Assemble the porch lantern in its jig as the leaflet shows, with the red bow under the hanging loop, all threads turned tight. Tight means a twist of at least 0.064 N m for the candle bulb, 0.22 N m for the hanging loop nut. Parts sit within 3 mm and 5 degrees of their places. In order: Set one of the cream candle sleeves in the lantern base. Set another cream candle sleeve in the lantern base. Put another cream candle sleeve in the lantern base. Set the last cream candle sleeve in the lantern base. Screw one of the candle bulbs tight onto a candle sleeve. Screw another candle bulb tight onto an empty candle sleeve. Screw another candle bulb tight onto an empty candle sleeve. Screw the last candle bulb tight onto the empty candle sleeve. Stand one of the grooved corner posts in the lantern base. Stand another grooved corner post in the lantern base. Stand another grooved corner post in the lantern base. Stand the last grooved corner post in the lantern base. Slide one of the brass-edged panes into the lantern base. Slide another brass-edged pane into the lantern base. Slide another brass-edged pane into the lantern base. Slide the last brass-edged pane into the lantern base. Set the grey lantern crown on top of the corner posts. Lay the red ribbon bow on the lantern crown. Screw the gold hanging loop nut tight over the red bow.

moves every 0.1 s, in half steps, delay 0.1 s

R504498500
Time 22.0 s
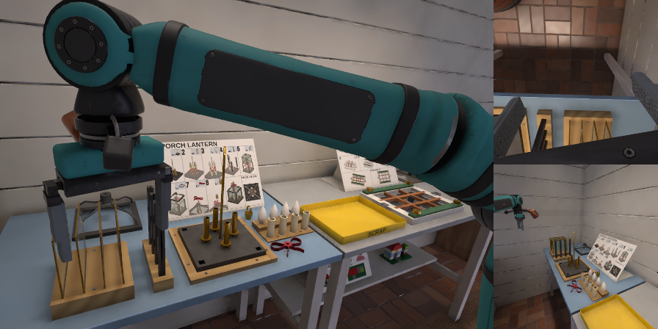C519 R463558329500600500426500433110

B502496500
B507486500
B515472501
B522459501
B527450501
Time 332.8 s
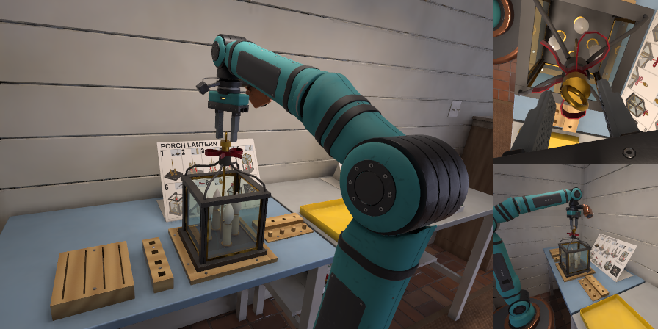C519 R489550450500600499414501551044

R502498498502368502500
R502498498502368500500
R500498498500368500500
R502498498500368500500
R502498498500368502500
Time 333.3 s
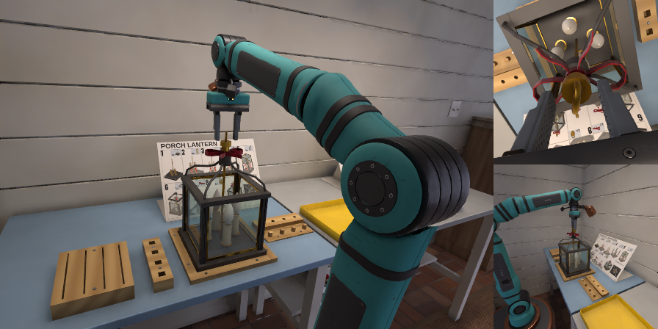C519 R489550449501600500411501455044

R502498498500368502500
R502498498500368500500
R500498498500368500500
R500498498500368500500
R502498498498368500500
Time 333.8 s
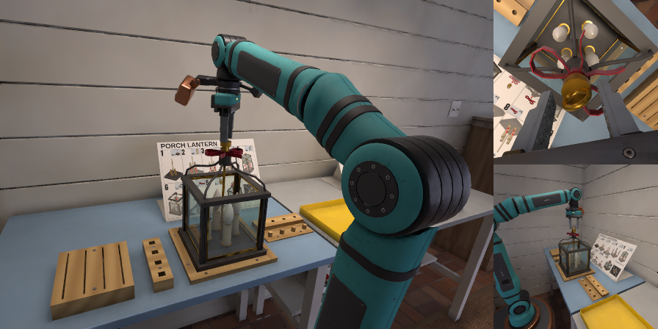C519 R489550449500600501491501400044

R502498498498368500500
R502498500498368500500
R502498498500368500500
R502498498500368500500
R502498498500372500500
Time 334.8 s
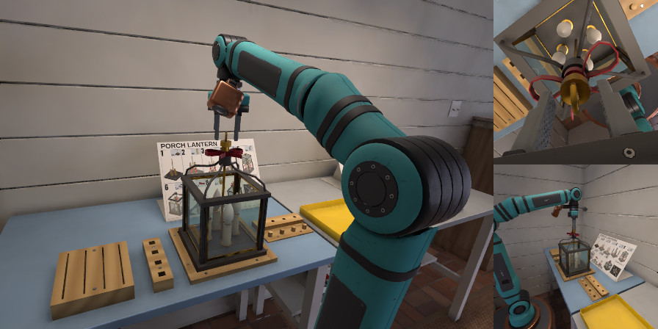C519 R489550449500600500599500516044

hold
R502498498500500500460
R502498498500500500460
R502498498500500500461
hold
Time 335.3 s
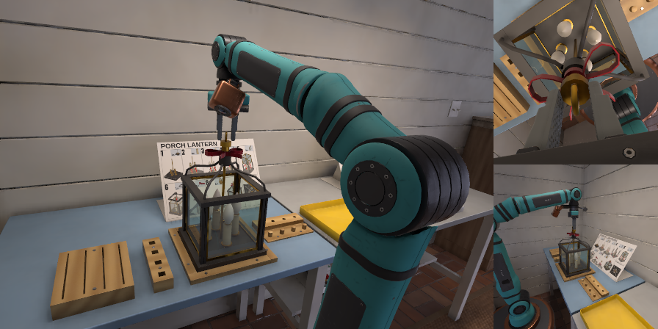C519 R489550450500600500599500517017

hold
R502498498500518500500
R502498498500544500500
R502498498500578500500
R502498498500606500500
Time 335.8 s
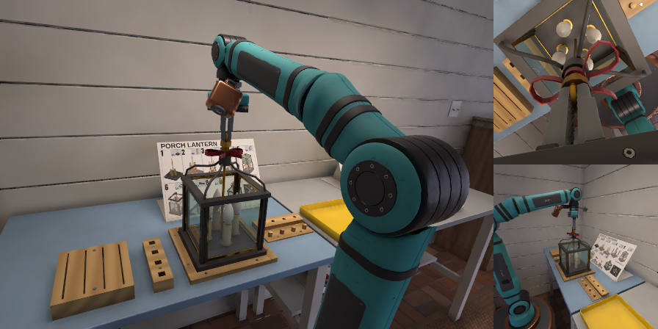C519 R489550449500600500600500507006

R502498498500622500500
R502498498500630500500
R502498498500632500500
R502498498500632500500
R502498498500632500500
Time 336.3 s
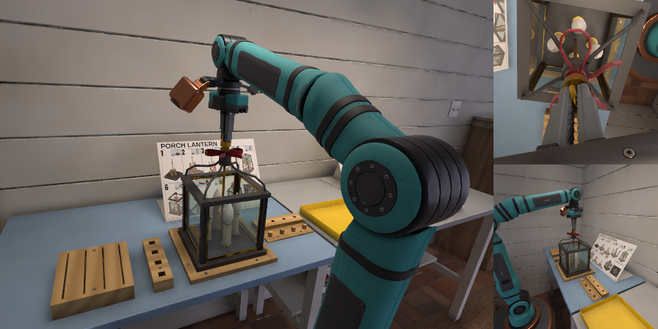C519 R489550449500600500568500427006

R502498500500632500500
R502498500500632500500
R502498500500632500500
R502498500500632500500
R502498500500632500500
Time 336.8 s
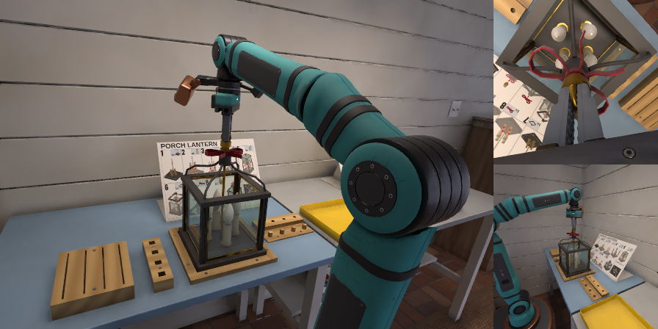C519 R489550449500600500474499403006

R502498500500632498500
R502498500500632498500
R502498500500634498500
R502498500500634500500
R502498500500632500500
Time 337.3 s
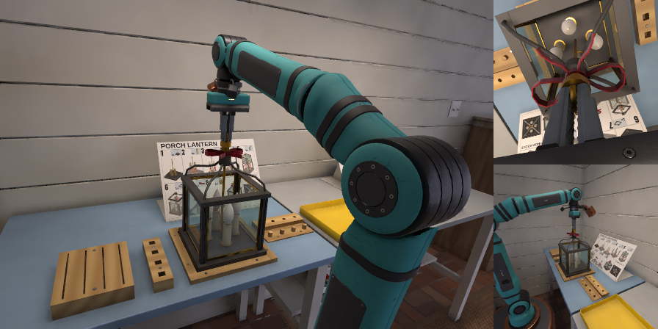C519 R489550449500600500404500471006

R502498500500632500500
R502498500500632500500
R502498500500632500500
R502498500498626500500
R502498500498618500500
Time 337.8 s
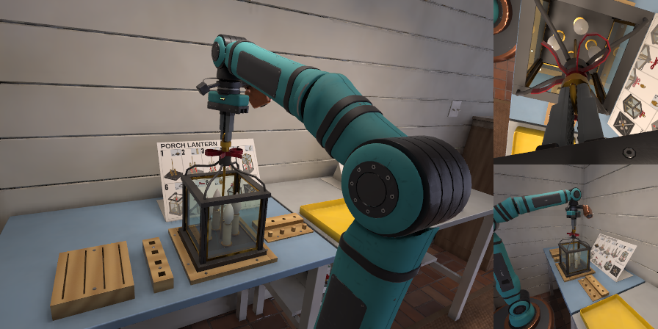C519 R489550449500600500425500566006

R504498500498606500500
R504498500500596500500
R504498500500588500500
R504498500500582500500
R504498500500574500500
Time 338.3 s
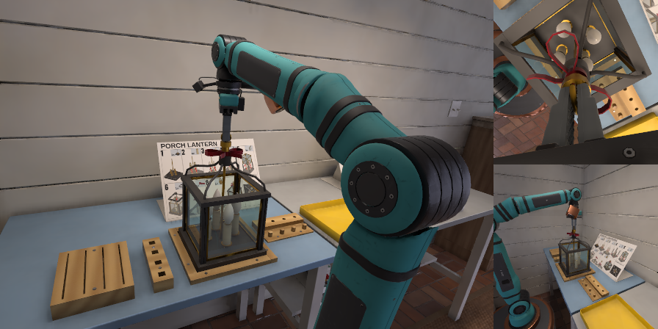C519 R489551449500600500494500600006

R502498500500566500500
R502498500500548500500
hold
hold
hold
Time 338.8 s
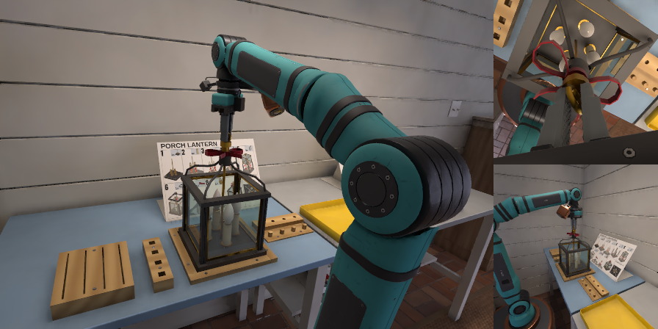C519 R489551449500600500535500594012

R504498500500504500536
hold
hold
hold
hold
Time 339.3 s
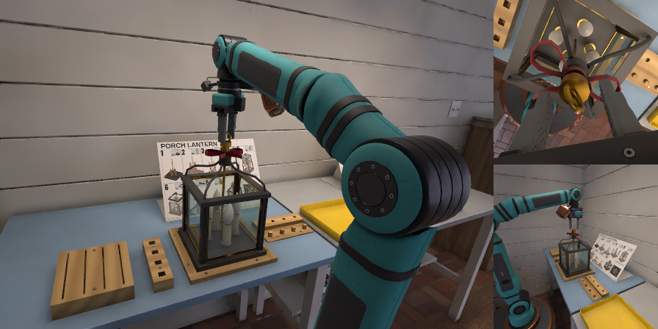C519 R489551450500600500537500593048

R500490498500490500500
R500476498500476500500
R502456498500454500500
R502440496500438500532
R511430481500432500500
R523428458500438500500
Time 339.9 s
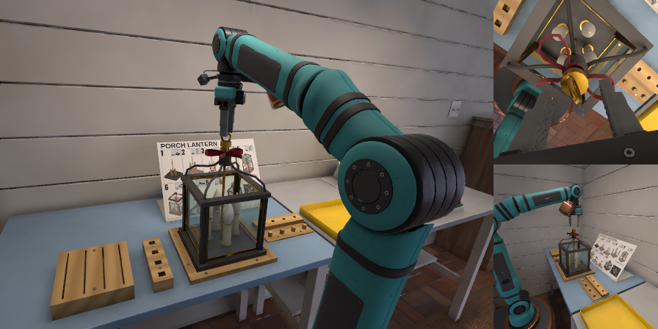C519 R489545449500600500515500599051

R538432435500452500500
R546440419500466500500
R543450423502476500500
R536464437500484500500
R523476460500490500500
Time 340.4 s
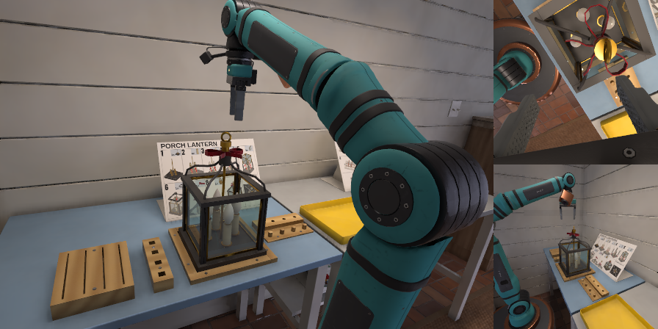C519 R496531437500600500480500598080

hold
hold
R502498496
hold
hold
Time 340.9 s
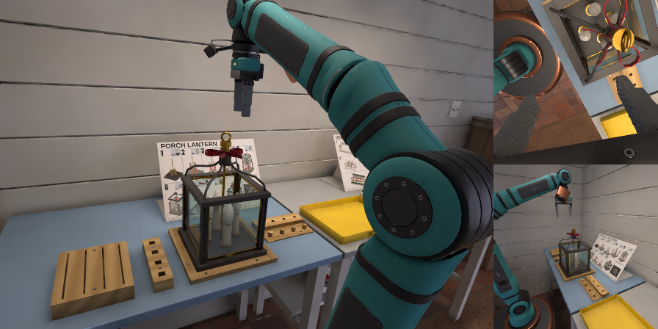C519 R499528432500600500475500597080

hold
hold
hold
hold
hold
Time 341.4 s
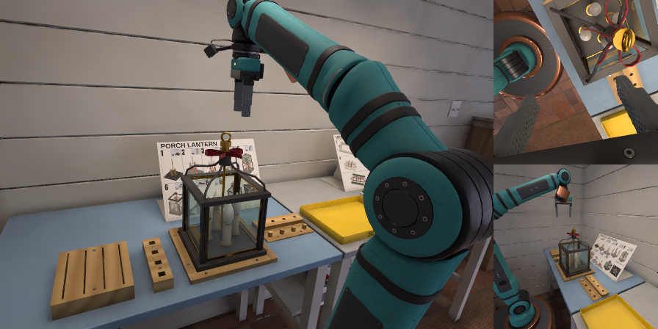C519 R499528432500600500475500597080

hold
hold
hold
hold
hold
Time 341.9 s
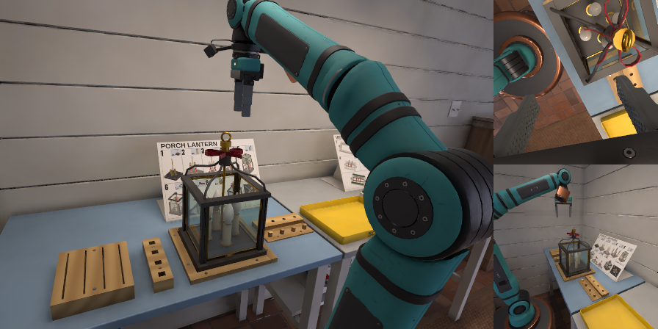C519 R499528432500600500475500597080

done
